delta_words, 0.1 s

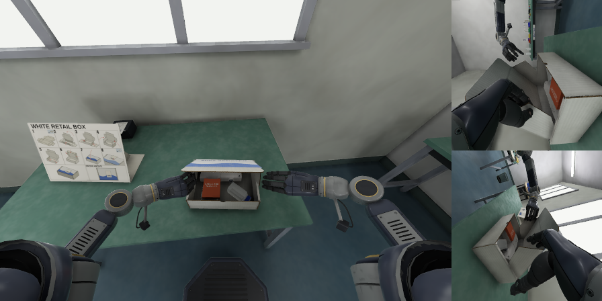R 196 505 278, -32 76 56, -95 -30 -13, 96, tips 15 -11 123, 21 103 125, 4 106 126, -13 103 122, -28 104 103. L -143 534 314, 30 54 78, -95 25 19, 0, tips 15 -40 123, 20 -53 125, 4 -54 124, -12 -57 120, -27 -54 109. Base. Head 0 48. Camera 1452, 0 74 67, 100 0 0

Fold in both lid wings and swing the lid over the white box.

R right 19 up 37 away 8 tipnear 8 ccw 2 tipleft 2t500499499i500502500m500501500r500504500l500500500 L left 2 down 6 away 2 tipnear 1t506485494i500510496m500501499r500500500l496505499 B500500500
